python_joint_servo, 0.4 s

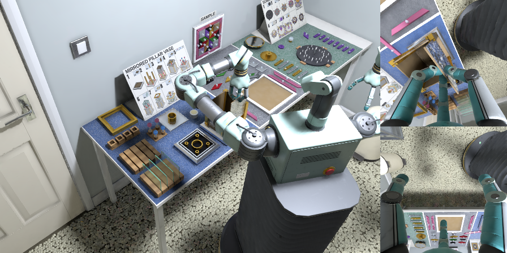R joints 120 88 -94 122 -132 144 70, 304 -452 254, 0 0 -100, 0 100 0, 142, tips 0 -82 147, 71 41 147, -71 41 147. L joints 96 34 -81 110 -120 121 -111, 442 124 221, -4 -4 -100, -84 -55 5, 0, tips 0 10 146, 5 -5 145, -6 -5 145. Torso joints 314. Base. Camera -705 610 1329, 67 -15 -73, -21 -98 1
right.servo_j([2.088, 1.539, -1.639, 2.133, -2.305, 2.518, 1.215])
right.gripper.move(0.142)
right.move_thumb(0.000, -0.082, 0.147)
right.move_index(0.071, 0.041, 0.147)
right.move_middle(-0.071, 0.041, 0.147)
left.servo_j([1.682, 0.587, -1.416, 1.916, -2.094, 2.120, -1.934])
left.gripper.move(0.000)
left.move_thumb(0.000, 0.010, 0.146)
left.move_index(0.005, -0.005, 0.145)
left.move_middle(-0.006, -0.005, 0.145)
torso.move(0.314)
base.move(0.000, 0.000, 0.000)

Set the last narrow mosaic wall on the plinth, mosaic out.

right.servo_j([2.090, 1.539, -1.637, 2.132, -2.308, 2.524, 1.210])
left.servo_j([1.541, 0.598, -1.436, 1.956, -2.190, 2.038, -1.883])
left.gripper.move(0.004)
left.move_thumb(0.000, -0.007, 0.136)
left.move_index(-0.011, 0.007, 0.133)
left.move_middle(0.009, 0.006, 0.134)
torso.move(0.313)
